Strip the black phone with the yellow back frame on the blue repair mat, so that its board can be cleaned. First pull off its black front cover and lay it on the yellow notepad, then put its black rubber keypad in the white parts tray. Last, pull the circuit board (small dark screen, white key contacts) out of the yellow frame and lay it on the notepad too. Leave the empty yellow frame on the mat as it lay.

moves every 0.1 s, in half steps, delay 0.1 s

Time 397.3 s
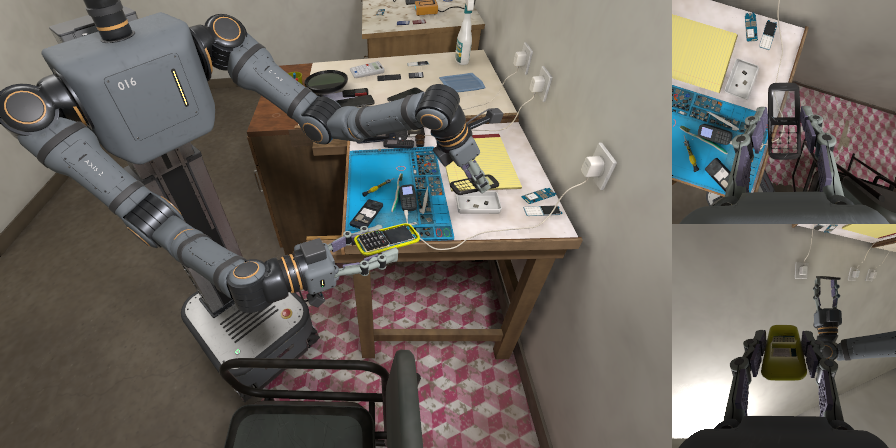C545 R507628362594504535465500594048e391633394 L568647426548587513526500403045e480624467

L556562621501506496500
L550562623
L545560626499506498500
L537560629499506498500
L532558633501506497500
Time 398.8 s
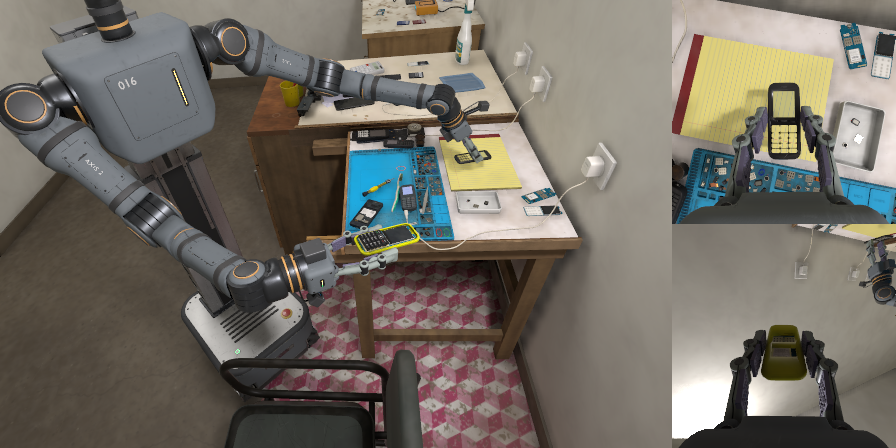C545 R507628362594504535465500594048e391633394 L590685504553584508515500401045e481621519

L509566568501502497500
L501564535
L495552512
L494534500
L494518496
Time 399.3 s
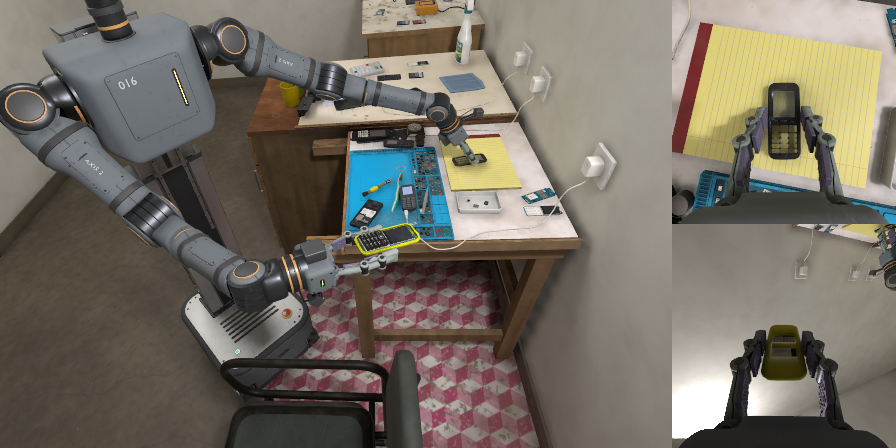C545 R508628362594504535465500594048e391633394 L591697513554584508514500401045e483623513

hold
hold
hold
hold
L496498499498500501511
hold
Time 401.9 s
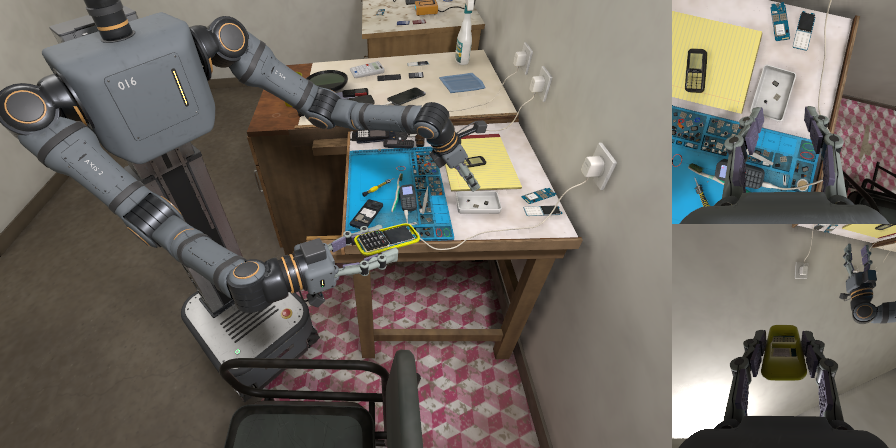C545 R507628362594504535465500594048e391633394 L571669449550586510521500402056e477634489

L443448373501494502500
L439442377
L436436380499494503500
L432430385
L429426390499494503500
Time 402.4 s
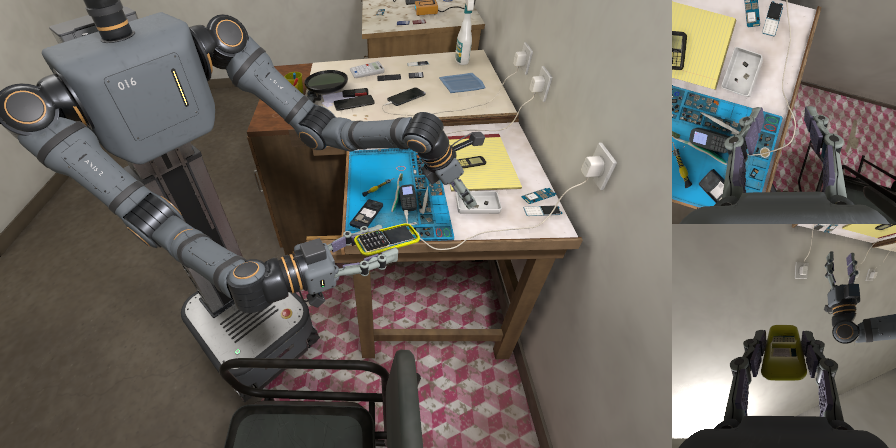C545 R507628362594504535465500594048e391633394 L560658424549587512525500403056e473632466

L425420398499494503500
L423416403499494503500
L421410410499494503500
L418406415499494503500
L418404421499494503500
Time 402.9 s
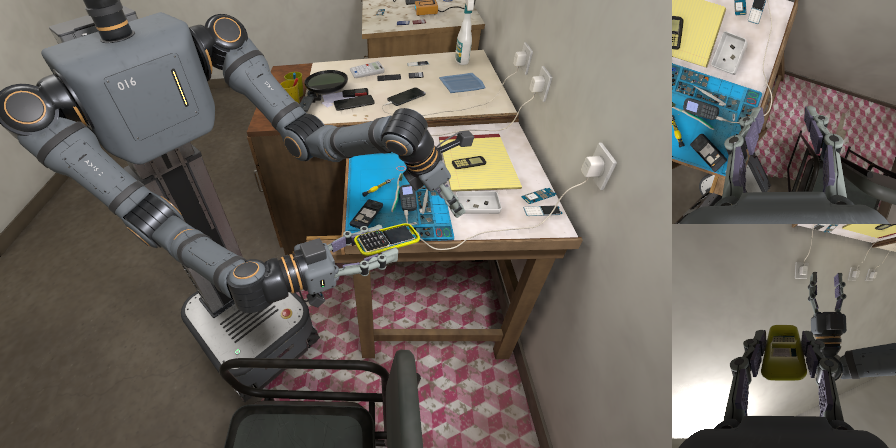C545 R507628362594504535465500594048e391633394 L545643404547587514528500404056e467625448

L415402424499494503500
L415402426499494503500
L413402425499494504500
L415404424499494504500
L413416419
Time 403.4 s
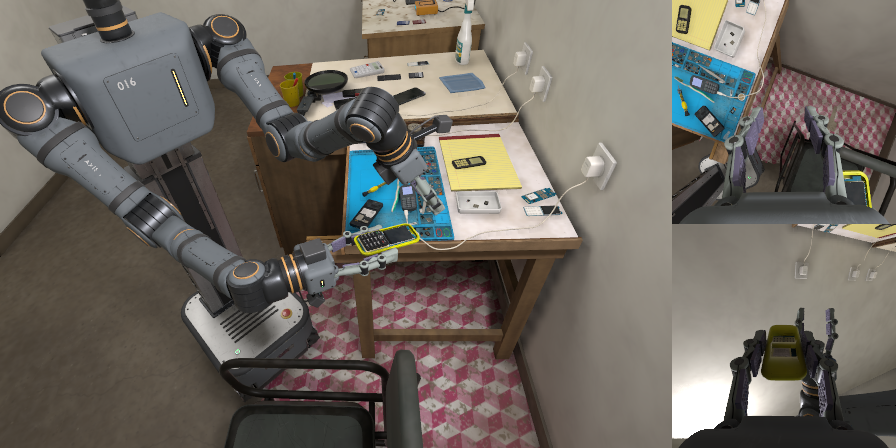C545 R507628362594504535465500594048e391633394 L529624388544588515533500405056e460612434

L409432412499496503500
L404458405
L406480402500498500500
L417498411
L436504430
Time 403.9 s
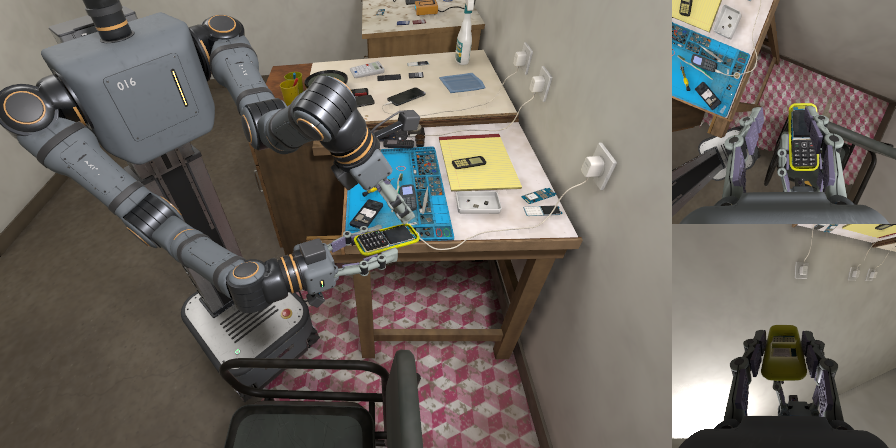C545 R507628362594504535465500594048e391633394 L512613369543589517535501406056e452597424

L456506455
L476504476
hold
hold
hold
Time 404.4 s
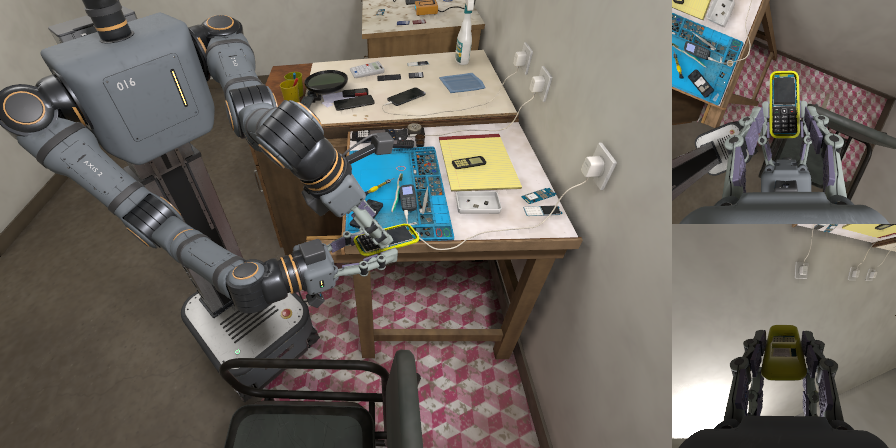C545 R507628362594504535465500594048e391633394 L505614361543589517535501406056e450591422

hold
L497506503498500501489
L497516503
L495522504
L495524504
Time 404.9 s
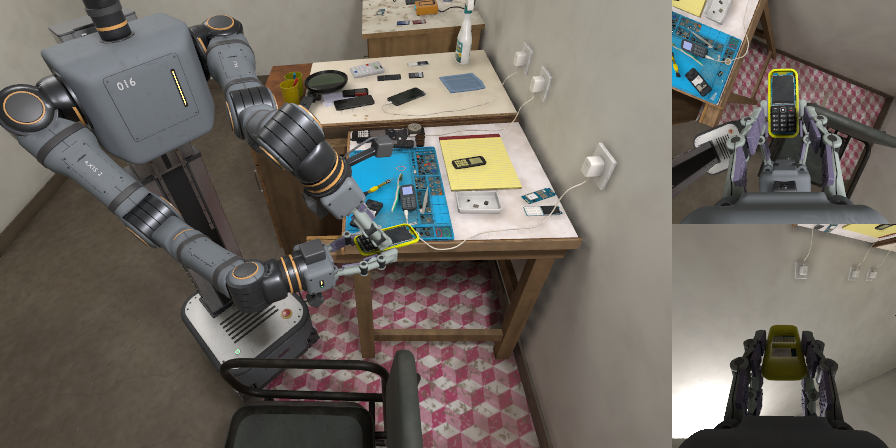C545 R507628362594504535465500594048e391633394 L505617360542589516535500406045e450593422

L494518502
L495514504
hold
hold
hold
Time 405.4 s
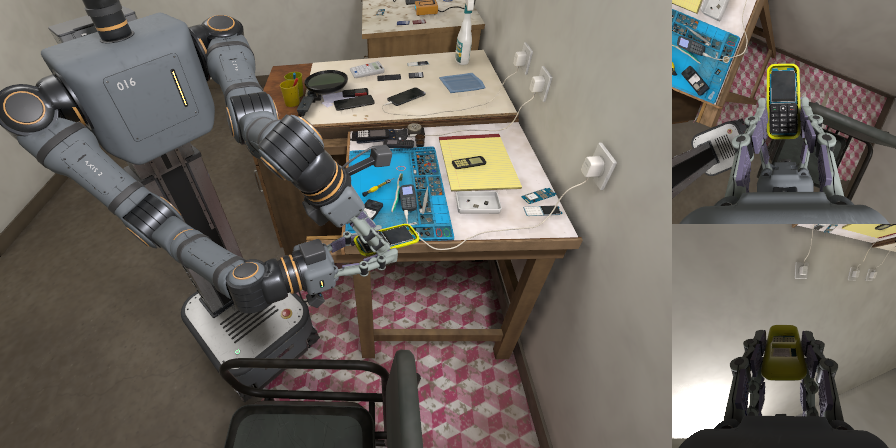C545 R507628362594504535465500594048e391633394 L504619360542589516535500406045e449595423

hold
L499500503500500500482
hold
hold
hold
hold
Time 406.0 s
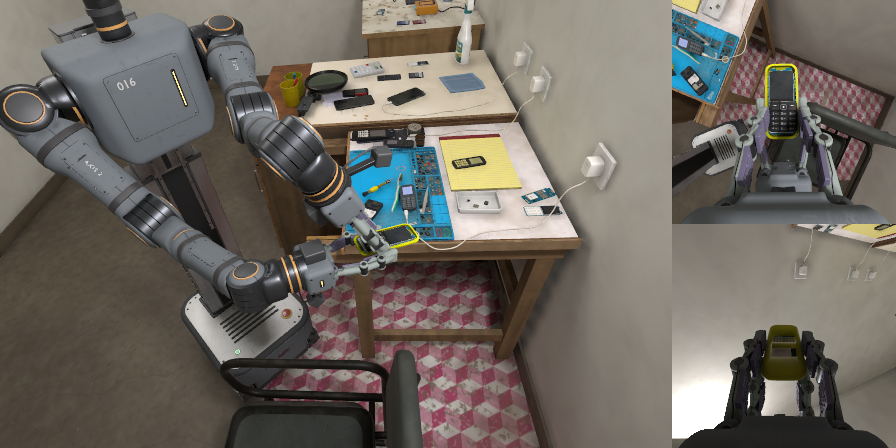C545 R507628362593503535464500593048e391633394 L504619360543589515535499406036e449595423

hold
hold
hold
L497496505
L498488507502500499497
L500476506
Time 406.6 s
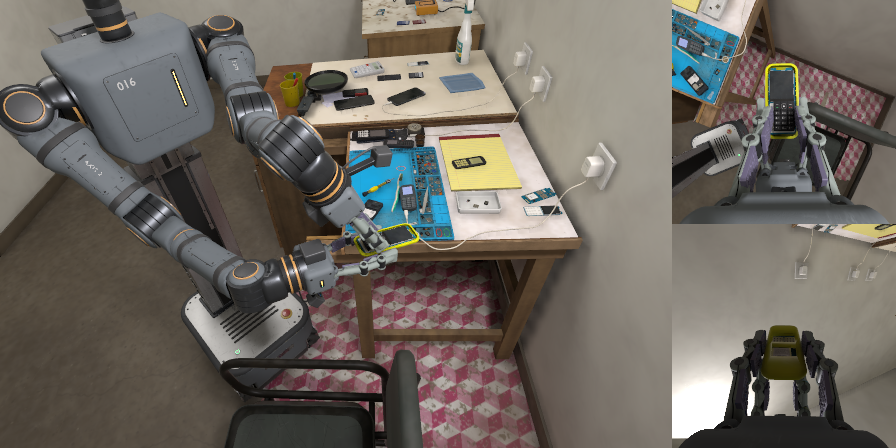C545 R507628362594504535465500594048e391633394 L504619360543589515535500406029e449594422

L500466506
L502466506500500500500
hold
hold
hold
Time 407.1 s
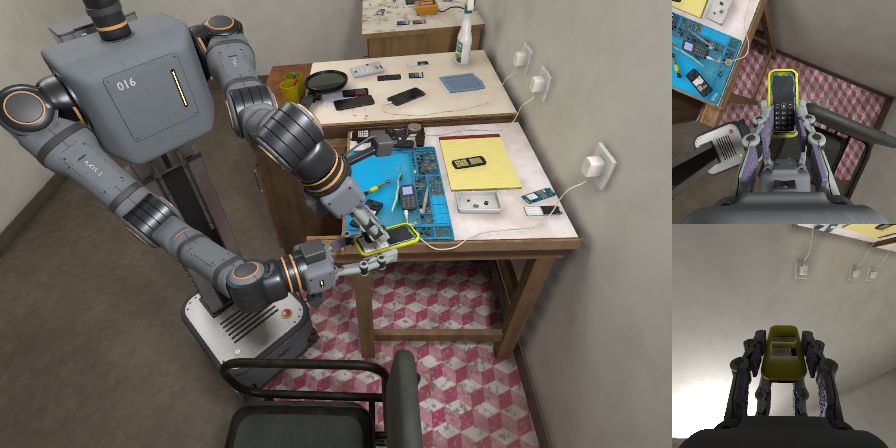C545 R507628362594504535465500594048e391633394 L505614360543589516535500406029e450591422

hold
L508496518
L524494534
L546492559
L567494579
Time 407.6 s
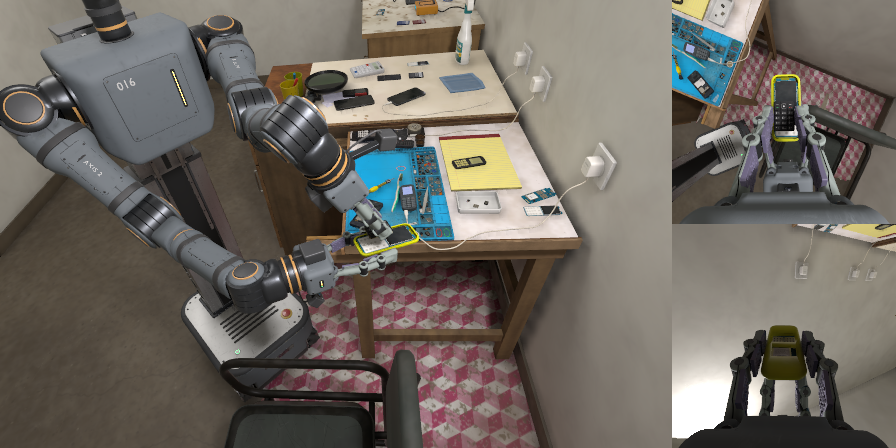C545 R507628362594504535465500594048e391633394 L508614364543589516535500406029e451595423

L579506596500502500500
L584522603501504497500
L577546603501508497500
L572566601503510495500
L567580596503512495500
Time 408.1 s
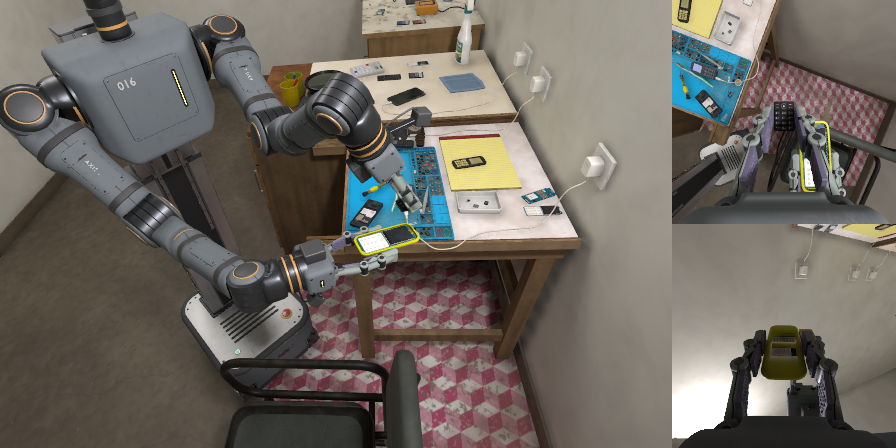C545 R507628362594504535465500594048e391633394 L524619383544589514531499405029e458611432

L562588594503512495500
L561590592503512495500
L558592591501512496500
L560592590500514494500
L558590591500514494500
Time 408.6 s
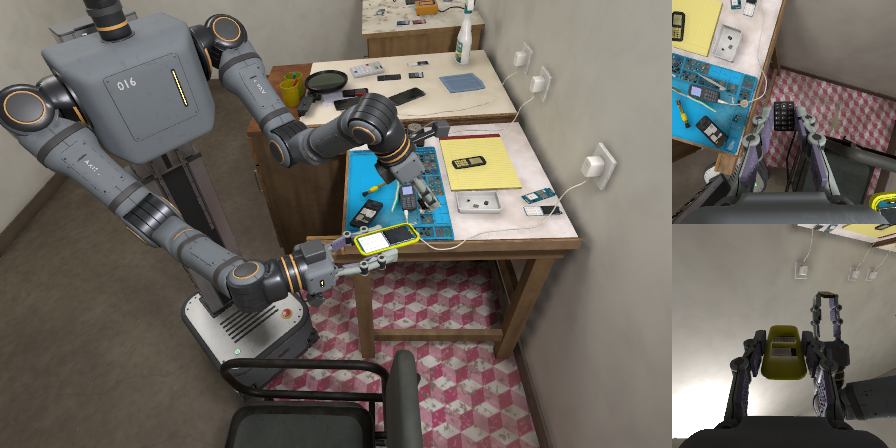C545 R507628362594504535465500594048e391633394 L537638401548587510523499403029e462629448

L561588592502514493500
L562584596503514495500
L565580597503514495500
L565576599501514496500
L566572601500514494500
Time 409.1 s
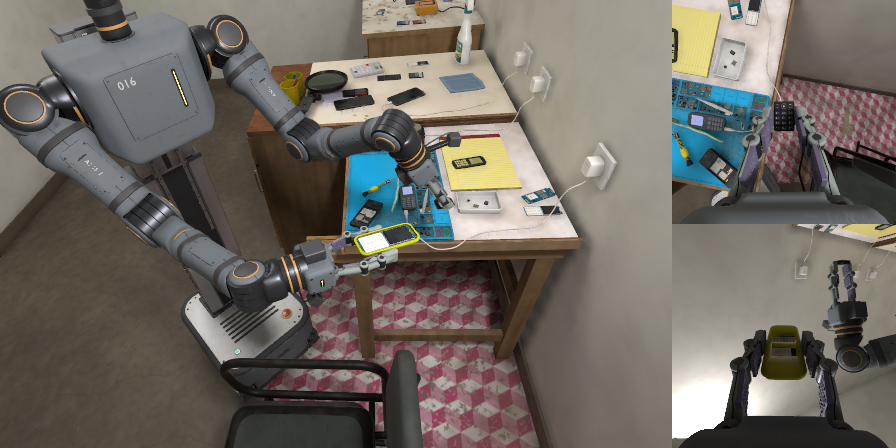C545 R507628362594504535465500594048e391633394 L550655420551585506513500401029e468639470

L566568603500516494500
L569564604500516494500
L570560606500516494500
L572556607500516494500
L573552609500516494500
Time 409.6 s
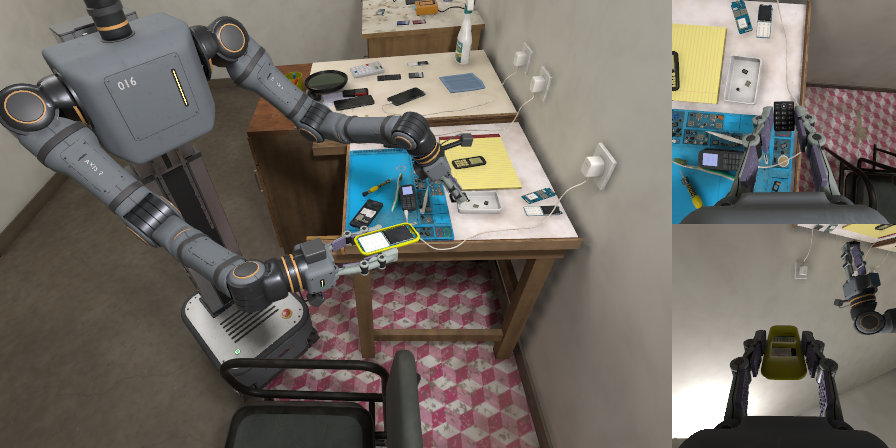C545 R507628362594504535465500594048e391633394 L564669441555583501502500400029e473638494

L573550609500516494500
L572550607500516494500
L565556599500514494500
L555562585501512496500
L535562558501508496500
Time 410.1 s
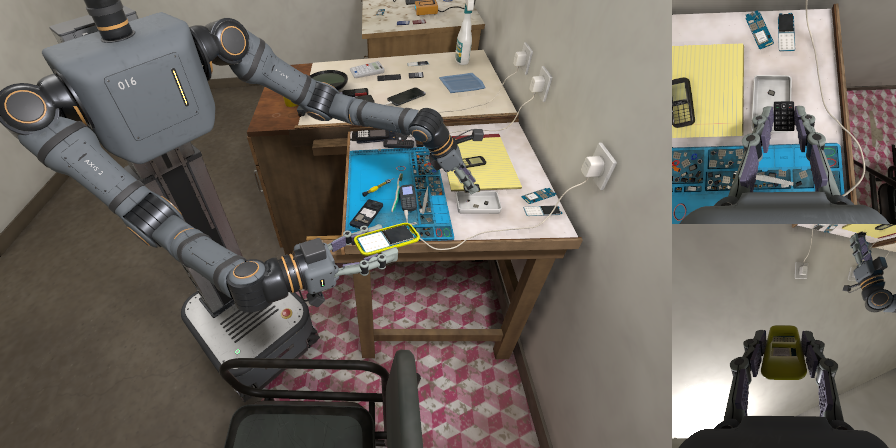C545 R507628362594504535465500594048e391633394 L578681461558582495492500400029e477632508

L516556531
L504538511
hold
hold
hold
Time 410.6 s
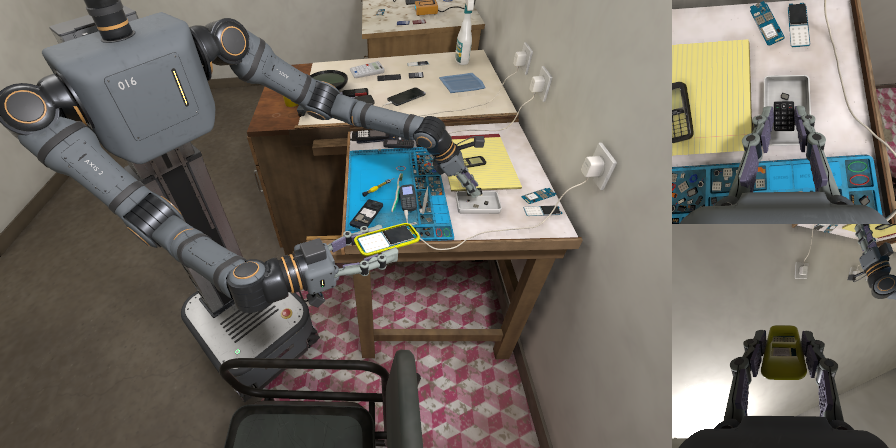C545 R507628362594504535465500594048e391633394 L581688465559581494490500401029e476633508

L496498499
hold
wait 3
L497494497
hold
hold
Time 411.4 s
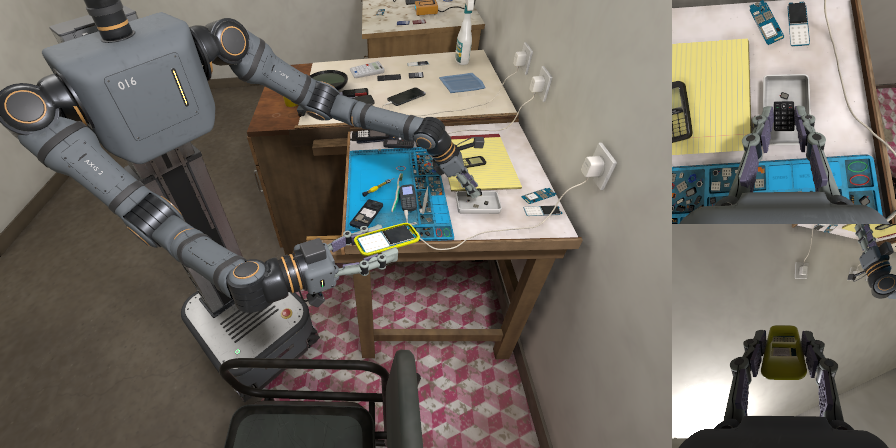C545 R507628362594504535465500594048e391633394 L581688465559581494490500401029e476633508

hold
hold
L494512496
L491528492
L491542492
L494544496
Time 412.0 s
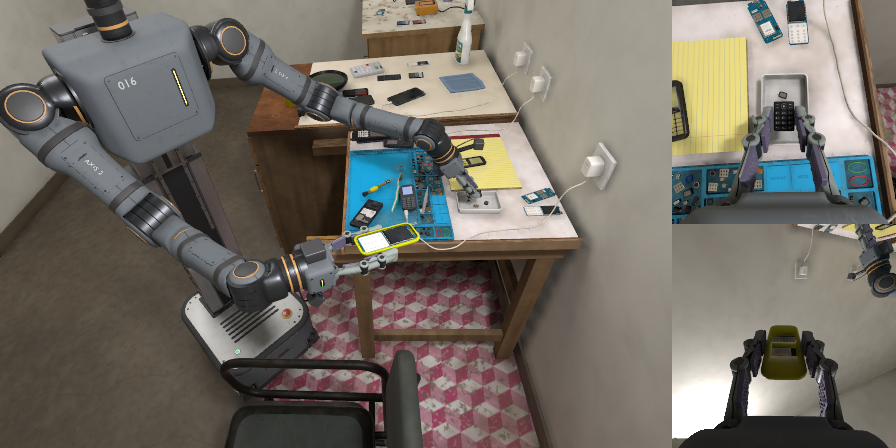C545 R507628362594504535465500594048e391633394 L580691464558581494490500401029e475634506

L495538497
L496526499
hold
hold
hold
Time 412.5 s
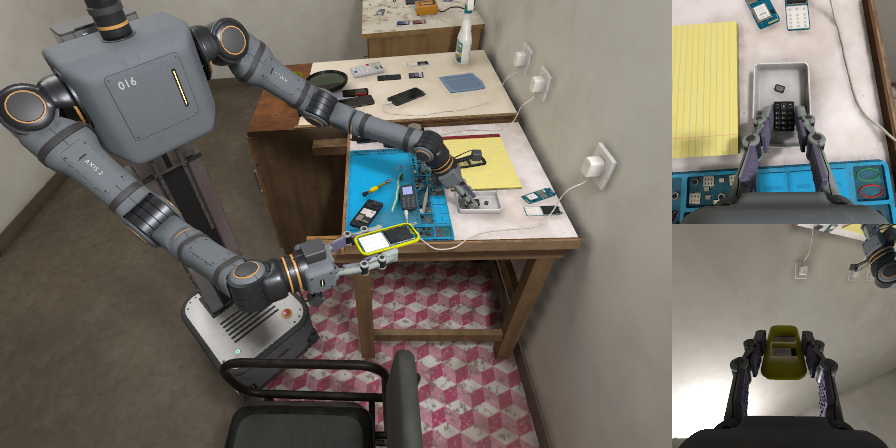C545 R507628362594504535465500594048e391633394 L580697463559581494490500401029e475636503

hold
L496502501501500502511
hold
hold
L497498503
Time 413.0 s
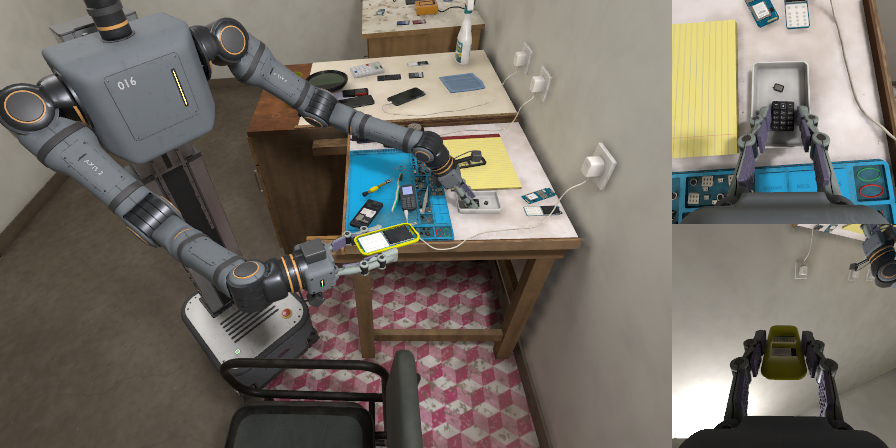C545 R507628362594504535465500594048e391633394 L580698463558581494490500401040e475636503

L497494503
L497480503
L497458499
L490428488
L481406474498496501500
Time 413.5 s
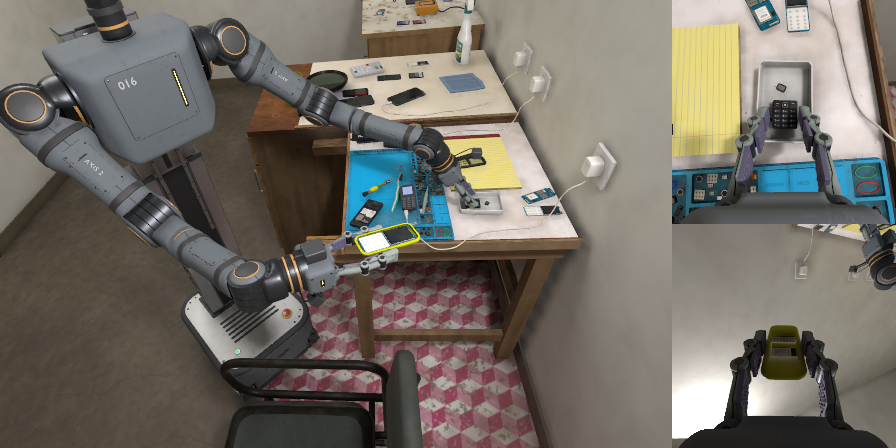C545 R508628362594504535465500594048e391633394 L580693463558581494490501401040e475635505

L465404448499492503500
L448414422499488504500
L435424403499484504500
L430428394499482504500
L430428392498482507500
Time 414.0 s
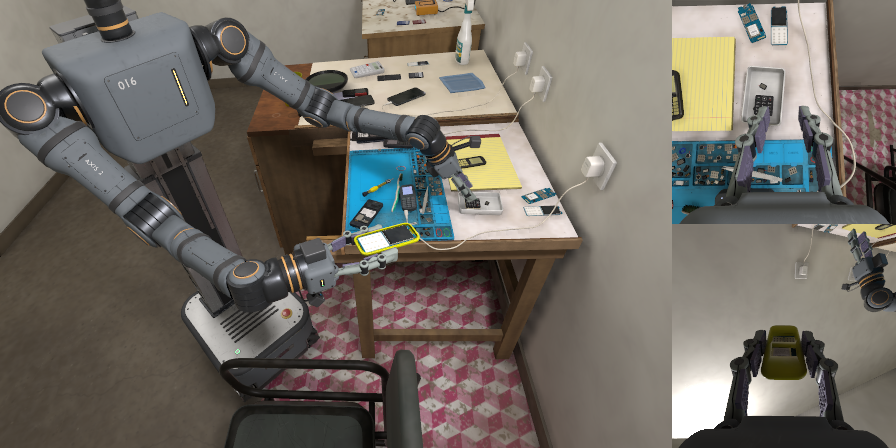C545 R507628362594504535465500594048e391633394 L569676447556583499499500400040e474637500

L430428392498482507520
L430426394500482506500
L431422396500482506500
L432416398500482506500
L433414402499484504500
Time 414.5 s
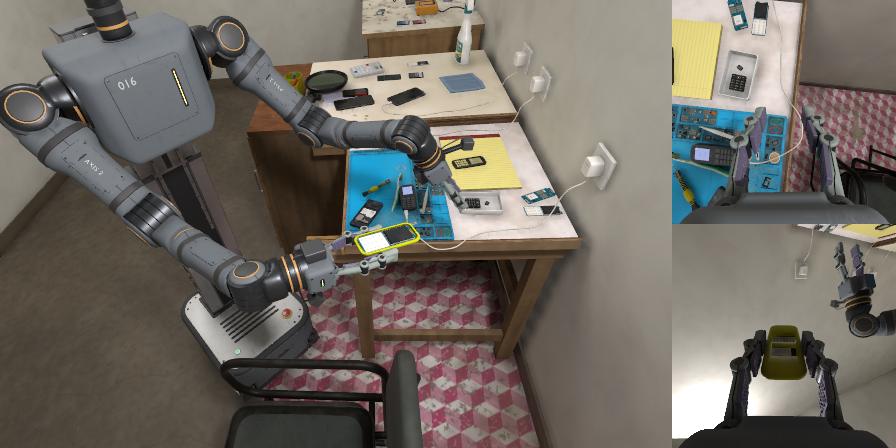C545 R507628362594504535465500594048e391633394 L558663428553585505510499400060e471639479

L435410403499484504500
L437406407499484504500
L440402410499486504500
L440400412500486506500
L441398414499486504500
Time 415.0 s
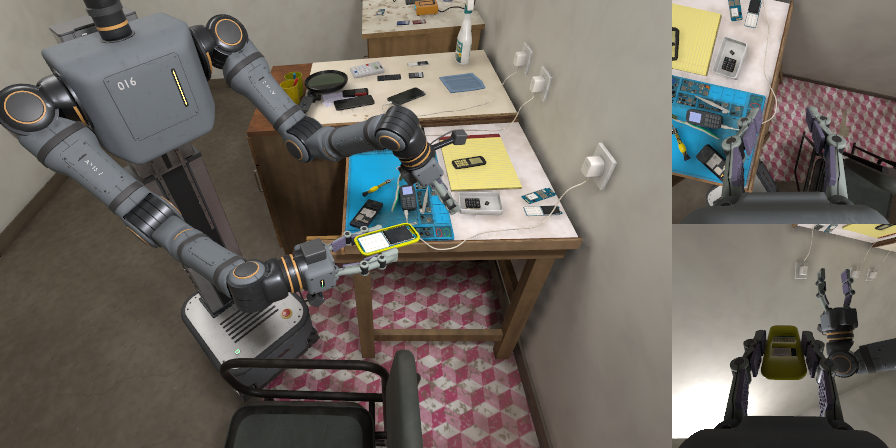C545 R507628362594504535465500594048e391633394 L546645409549587510520499402060e467632456

L442396416499486504500
L442396416499486504500
L442396416499486504500
L441398414499488504500
L438404413499488504500
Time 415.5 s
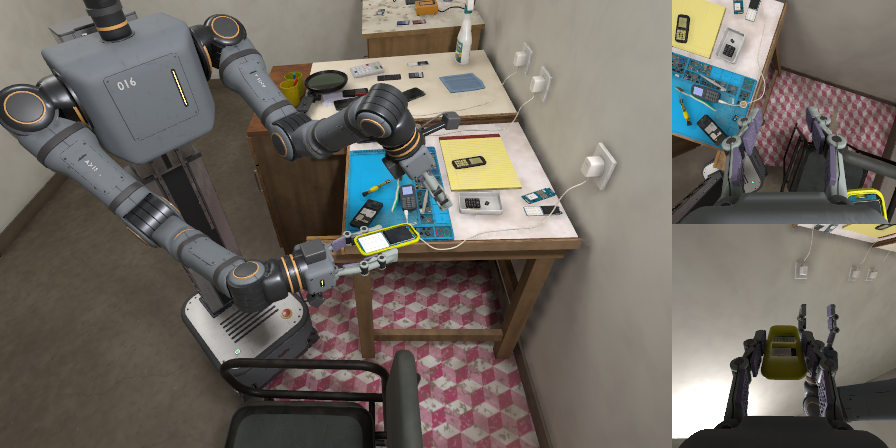C545 R507628362594504535465500594048e391633394 L535625392545588514530500405060e464615438

L430422407499490504500
L422444401499492503500
L418470400
L419490404
L431502423
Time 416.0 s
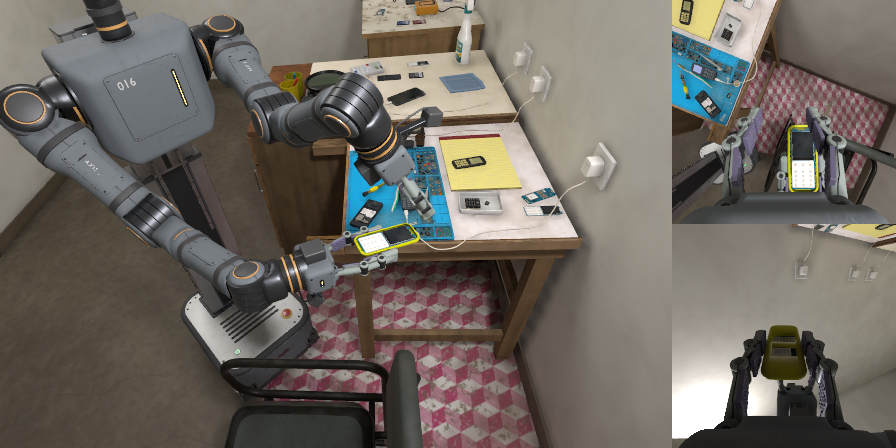C545 R507628362594504535465500594048e391633394 L521614372543589517535501406060e458596427

L448506443
L469504468
hold
hold
L497500503
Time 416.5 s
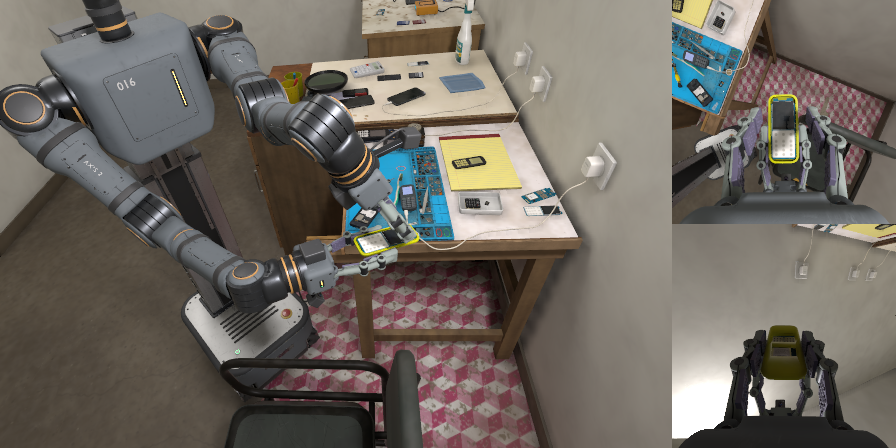C545 R507628362594504535465500594048e391633394 L514615364543589516535500406060e455589424

hold
hold
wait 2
L498500507
hold
L498500507
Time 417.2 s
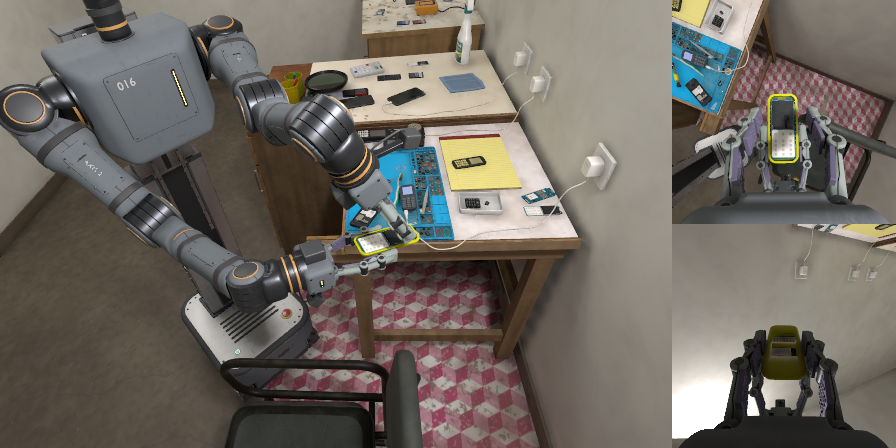C545 R507628362594504535465500594048e391633394 L514615364543589516535500406060e455590424

hold
hold
L497508505
L496518506
L495528504
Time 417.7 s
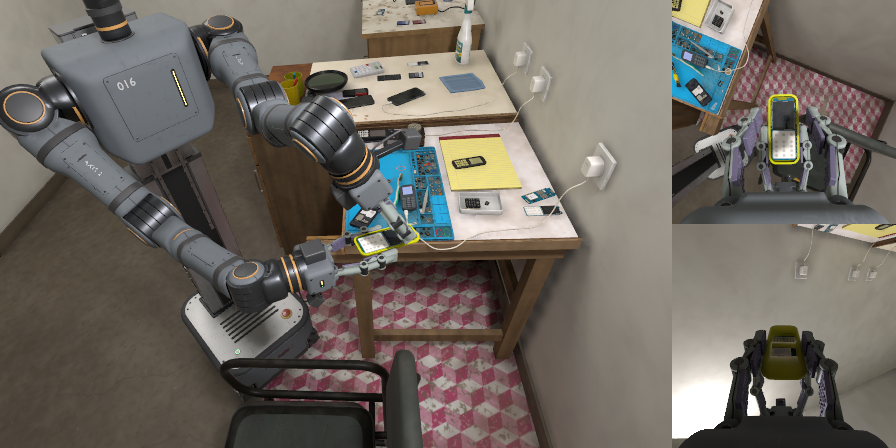C545 R507628362594504535465500594048e391633394 L514617364543589516535500406060e455592424

L495530504
L494526502
L495518504
L495512504
hold
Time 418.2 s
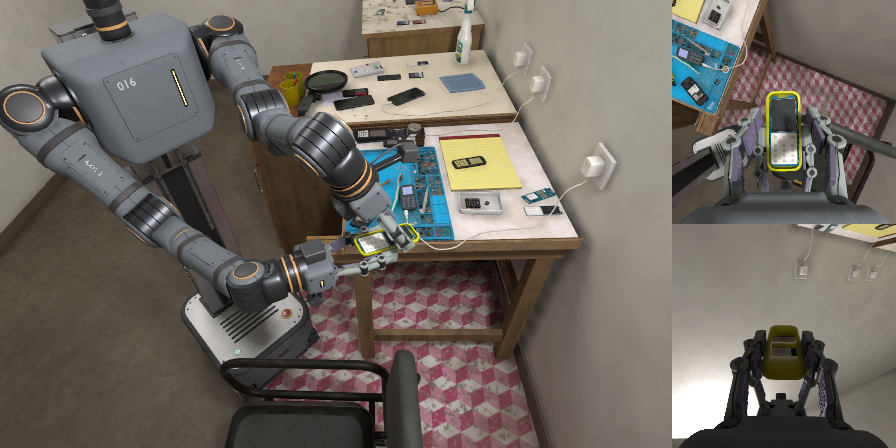C545 R507628362594504535465500594048e391633394 L514622364543589516535500406060e454595425

hold
L497498503
L497498503500500500480
hold
hold
hold
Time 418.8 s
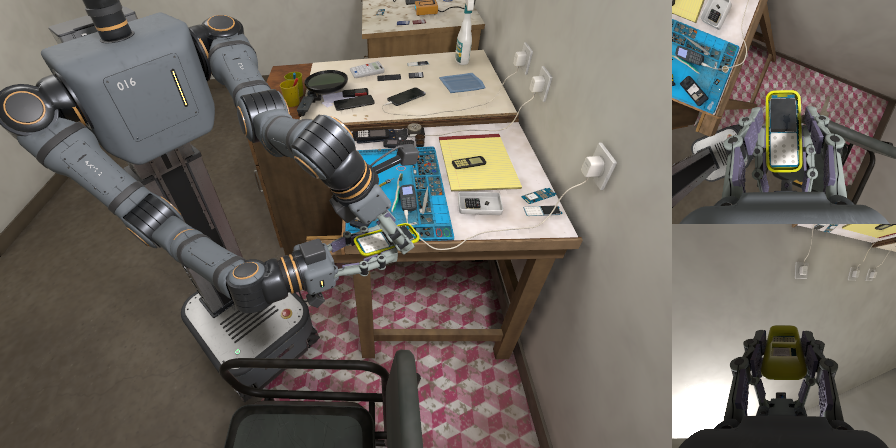C545 R507628362594504535465500594048e391633394 L514622364543589516535500406049e454595425

hold
hold
hold
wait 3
R497492503 L497494503
R497482503e503480495 L497482503e504476501
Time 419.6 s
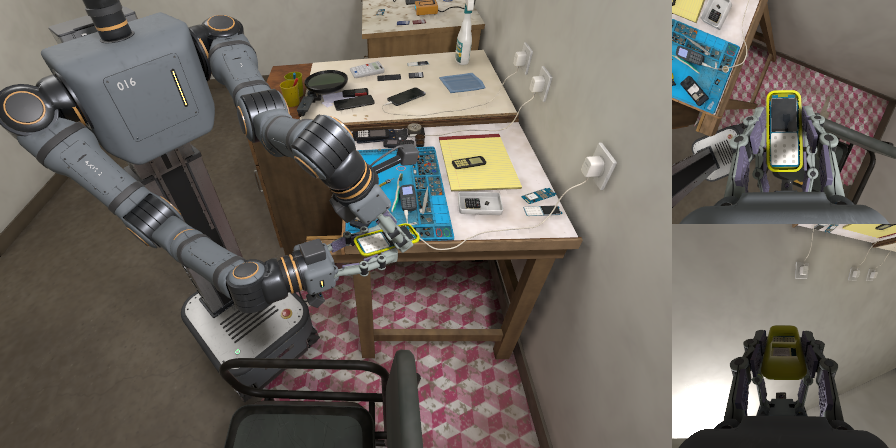C545 R507628362594504535465500594048e391633394 L514622364543589516535500406048e454595425

R497464503e503462495 L497464503e504458501
R497444503e503446495 L497444503e504440501
R497430503e504438494 L497430505e504430499
R497430503e504438494 L497430505e504428499
R497438503e503438495 L497438505e504434501
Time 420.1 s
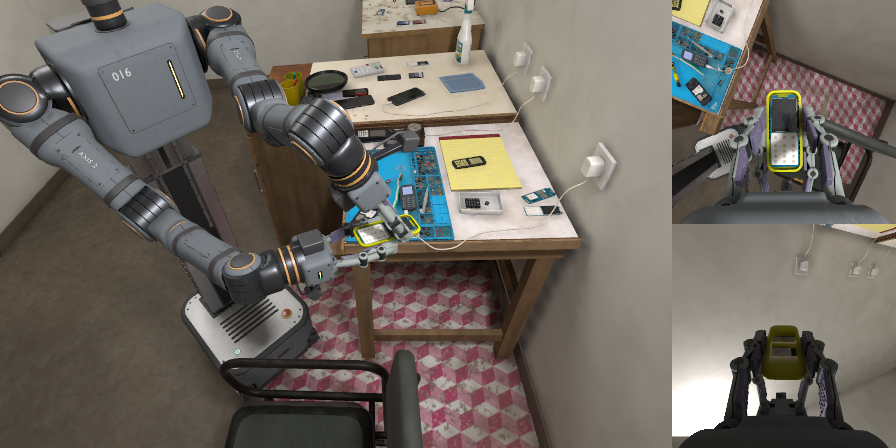C545 R507619362594504535465500594048e392625394 L514613364543589516535500406048e454586425

R499442503e502438493 L499442503e504434501
R499444503e502440493 L499444503e504436501
R499448503e500442494 L497450503e503440501
R497462503e500448494 L497462503e503452501
hold
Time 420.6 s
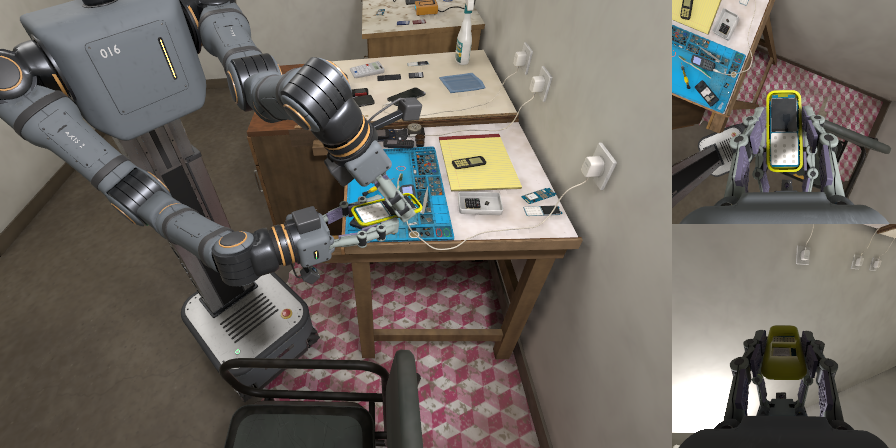C545 R507608362594504535465500594048e392614394 L514602364543589516535500406048e454575425

L497492503
hold
hold
hold
hold
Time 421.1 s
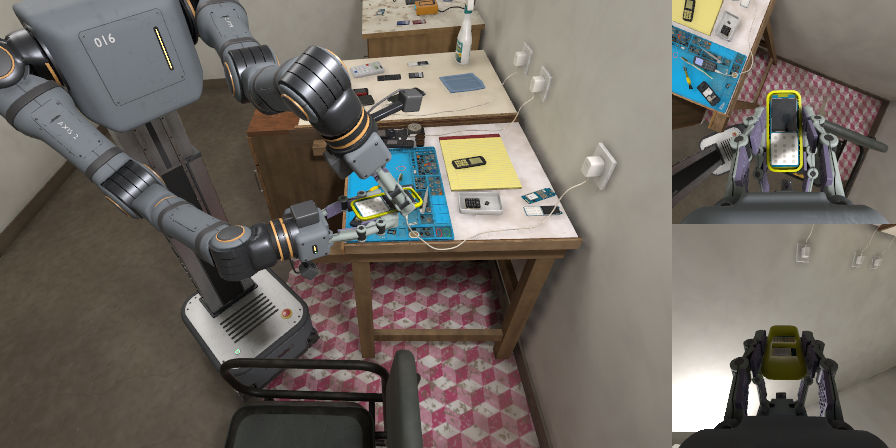C545 R507607361594504535465500594048e391612394 L514601364542589516535500406048e454574425

R497496503500500500512
hold
hold
hold
hold
R497496503
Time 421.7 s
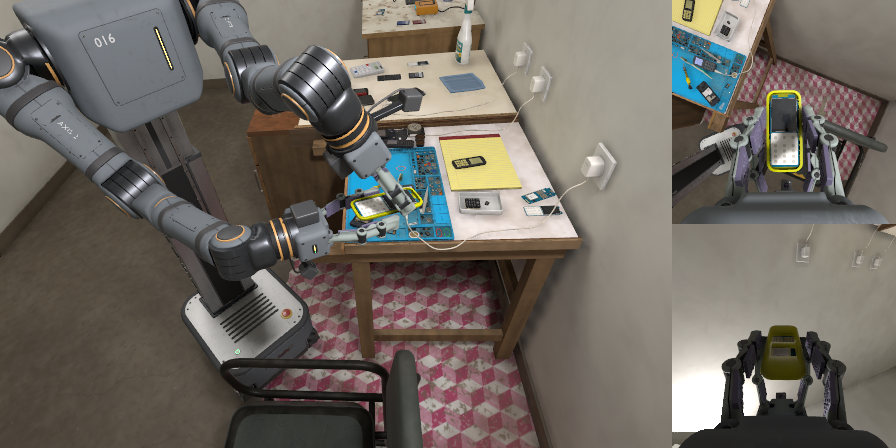C545 R507607362594504535465500594060e391612394 L514601364543589516535500406048e454574425

R497498503
R495510504
R497524503501500496500
R501526504504500486500
R506522504509500474500
R511514507514500464500
